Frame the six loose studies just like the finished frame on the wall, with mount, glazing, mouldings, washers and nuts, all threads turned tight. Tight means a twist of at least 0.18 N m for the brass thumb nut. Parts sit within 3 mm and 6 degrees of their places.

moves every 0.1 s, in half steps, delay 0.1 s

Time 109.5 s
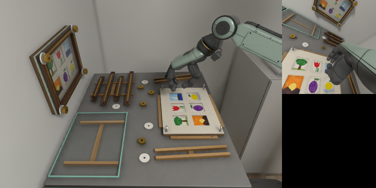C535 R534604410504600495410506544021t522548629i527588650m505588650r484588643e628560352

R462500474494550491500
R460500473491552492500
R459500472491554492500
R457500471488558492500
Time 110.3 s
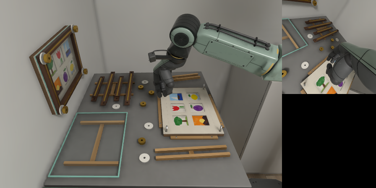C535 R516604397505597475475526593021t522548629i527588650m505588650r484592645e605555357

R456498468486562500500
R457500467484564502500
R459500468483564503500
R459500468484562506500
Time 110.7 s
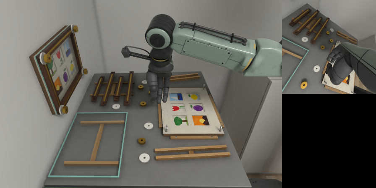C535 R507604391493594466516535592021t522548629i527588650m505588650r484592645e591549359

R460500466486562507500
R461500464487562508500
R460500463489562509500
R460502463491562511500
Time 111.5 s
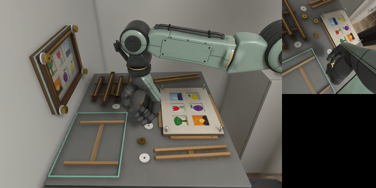C535 R485605375447582480577557529021t522548629i527588650m505588650r484592645e578542357

R482512483497528508500
R493506493
hold
R502500501500500500500
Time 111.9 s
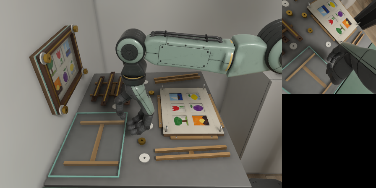C535 R480607371439579492578562510021t522548629i527588650m505588650r484592645e577542355

R500500500
hold
hold
R498510499499500497500
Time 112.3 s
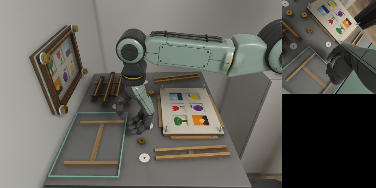C535 R481607371439579492578562510021t522548629i527588650m505588650r484592645e577542355

R496520499501500496500
R490534501501500496500
R488542499500500493500
R488538499
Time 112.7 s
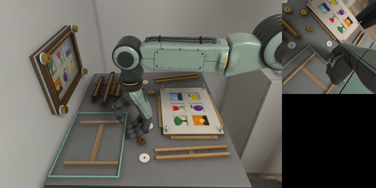C535 R479613371441581492580559510021t522548629i527588650m505588650r484592645e574539356

R486526500
R483516500
R480508501
R478504500501498503500i500501500
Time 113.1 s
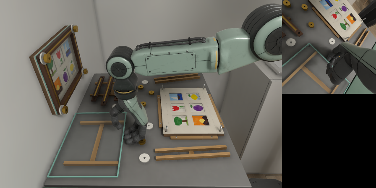C535 R476618371443582492581558510021t522548629i527588650m505588650r484592645e567534356

R478504500499498504500
R483504500499500504500i500501499
R484500502i500500499
R489500502499500504500i500498499
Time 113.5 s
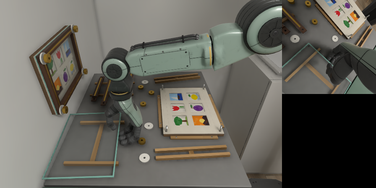C535 R471619371441580492579560511022t522548629i527590650m505588650r484592645e563530357

R490498501498500506500i500496500
R492496502500500507500i500494501
R493494503499500512500i500493501
R494492501497500515500i500491501m500499500
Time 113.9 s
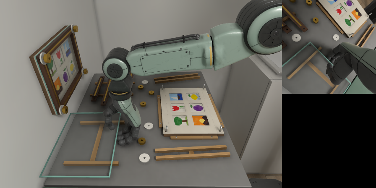C535 R470619371438578491577562510023t522548629i527591650m505589650r484592645e563530357

R493492503499500516500i501489499m500499501
R494496501499500516500i501493498m500499500
R494498501497500515500i501502499
R493496500498500513500i500507499m500500499
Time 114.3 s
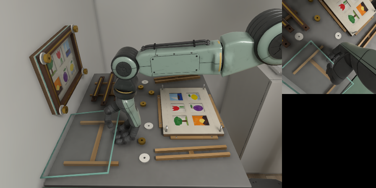C535 R468617371429570490569572509017t522548629i528580649m505588650r484592645e571537357

R492496502499500512500i499508499m500501500
R493500500499500509500i498509499
R492500502497500508500i497508500
R492500502498500506500i499503501
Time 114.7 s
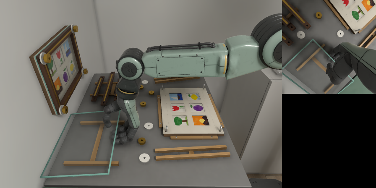C535 R466616372424564490563577508024t522548629i526592649m505589650r484592645e574539357

R494500501i501496501m500499500
Ri501494501m500498500
Ri501493501m500497500
Ri501491500m500499500
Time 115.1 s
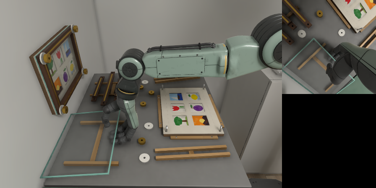C535 R465616372422562490562578508022t522548629i526591650m505588650r484592645e574540357

Ri502491500m500501500
Ri502493499
Ri500492500m500492501r499490501
Ri499485496m500485495r498490501
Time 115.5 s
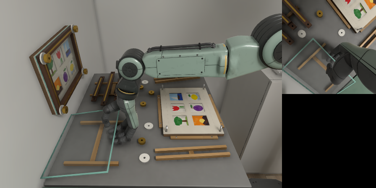C535 R465616372422562490562578508018t522548629i529581650m505588650r484592645e574540357

Ri499485496m500485495r498490500
Ri500485495m500486494r500489498
Ri500486494m501488494r501489498
Ri499486493m501488494r502489498
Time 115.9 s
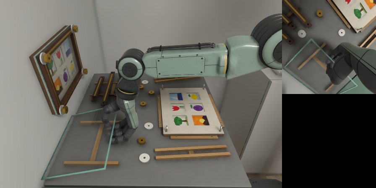C535 R465616372422562490562578508001t522548629i528566646m505570645r482579645e574540357

Ri498487493m501489495r501490498
Ri498487493m500490495r501490497
Ri499487492m500489494r501493498
Ri501487492m501488493
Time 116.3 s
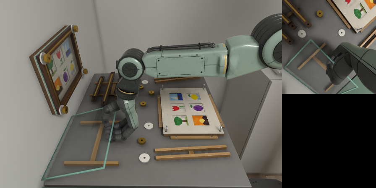C535 R465616372422562489562578508000t521547630i525561644m505561641r484563642e574540357

Rm502488491
Ri501487492
hold
R500500500501500503500
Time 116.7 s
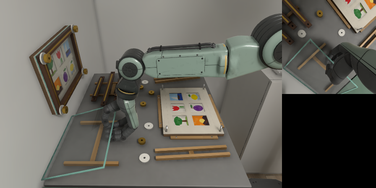C535 R465616372422562489562578508000t523546631i533559643m506560641r485561641e574540357

R503500499502500508500i493489494m500489494
R510498499502500516500i493488493m500489493
R517498500502500523500m500488492
R520496499501500527500m499488491
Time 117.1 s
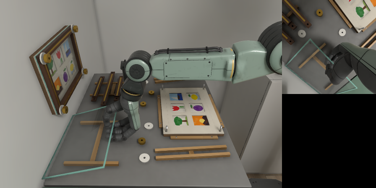C535 R466616372419557489556582508000t523545631i532559644m507559641r485561641e579543357

R520492499503500528500
R517490500503500528500m501488491
R516488498501500527500
R516488498499500523500
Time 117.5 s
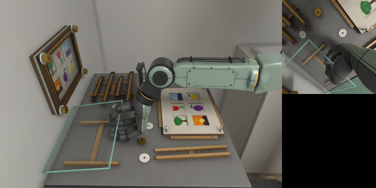C535 R470614372409540490539592510000t523545631i534558643m506559641r485561642e594551355

R514486500499500519500
R514486500502500516500
R512490501499500512500
R507494500499500509500
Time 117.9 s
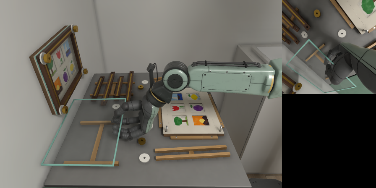C535 R473610371404526490525596510000t523544632i533558643m505559641r485561642e604555353

hold
hold
hold
R497498501
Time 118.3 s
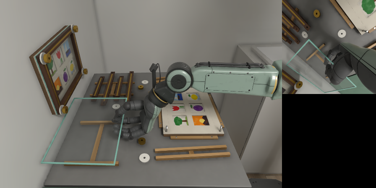C535 R473610371403523490522597510000t523544632i533558643m505559641r485561642e606556353

R494498501 B498500500
R493498500 B496500500
R490498501 B494500500
R487498501 B493500501
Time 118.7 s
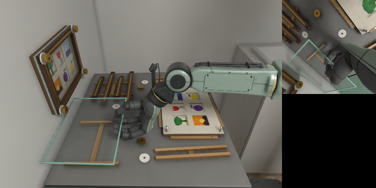C535 R473610372403523490522597510000t523544632i533558643m505559641r485561642e606555353

R484498502 B491500501
R481500499 B490500501
R478498500 B489500500
R477498502 B487500500
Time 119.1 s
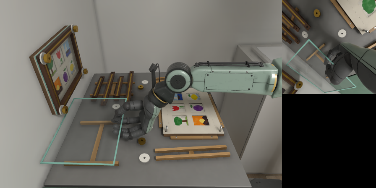C535 R473610371403523490522597510000t523544632i533558643m505559641r485561642e605554353

R474498502 B486500500
R473498501 B486500501
R471498500 B485500501
R468498500 B484500501
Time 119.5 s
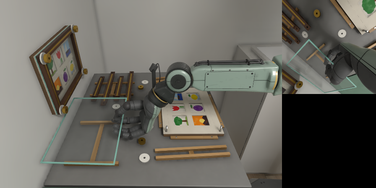C535 R473610371403523490522597510000t523544632i533558643m505559641r485561642e605551354

R470498502 B484500500
R471498504 B484500500
R471498504 B484500500
R470498502 B485500500
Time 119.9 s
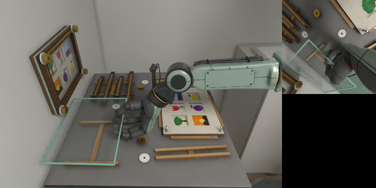C535 R473610371403523490522597510000t523544632i533558643m505559641r485561642e605548354

R471500500 B485500500
R472498503 B485500500
R474498502 B486500500
R476498503 B487500500
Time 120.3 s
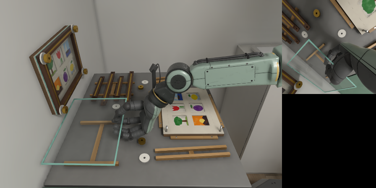C535 R473610371403523490522597510000t523544632i533558643m505558641r485561642e604543355

R479498503 B489500500
R480498501 B490500500
R483500500 B491500500
R486500500 B492500500
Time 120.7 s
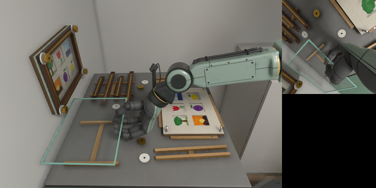C535 R473610371403523490522597510000t523544632i533558643m505558641r485561642e602538355

R489498502 B494500500
R492498502 B496500500
B497500500
hold
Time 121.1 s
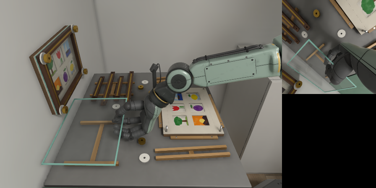C535 R474610371403523490522597510000t523544632i533558643m505558641r485561642e601535356

R500500500
hold
hold
R502498501
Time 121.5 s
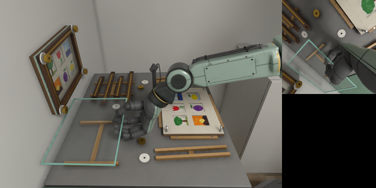C535 R474610371403523490522597510000t523544632i533558643m505558641r485561642e601534356

R502498501
hold
R499498497
hold
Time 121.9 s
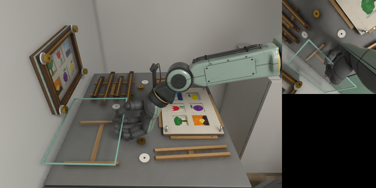C535 R474610371403523490522597510000t523544632i533558643m505558641r485561642e601535356

hold
R507492512
R515484527500500500500
R528478548
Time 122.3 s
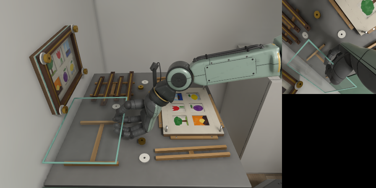C535 R475609373403524490523597510000t523544632i533558643m505558640r485561642e602535356

R535476562498500499500
R545482569499498497500
R551490568499498497500
R557498565499500497500
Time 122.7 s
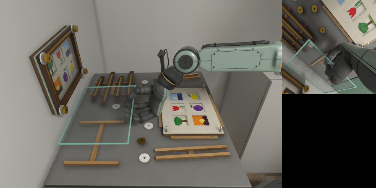C535 R482605384404526489525596510000t523544632i533558643m505558640r485561642e610541360

R559498563
R564498560499500497500
R567498555
R571498548499500497500
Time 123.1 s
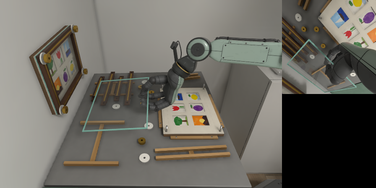C535 R496605398405529489528596509000t523544632i533558643m505558640r485561642e620546364

R575500543498500496500
R576498537498500496500
R580498532499500497500
R583500524499500497500
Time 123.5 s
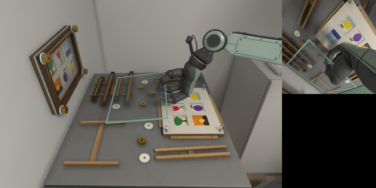C535 R515605409406532488532595508000t523544632i533558643m505558640r485561642e632551365

R584500518499498497500
R586498512498498496500
R586498505497500498500
R585500499498500499500
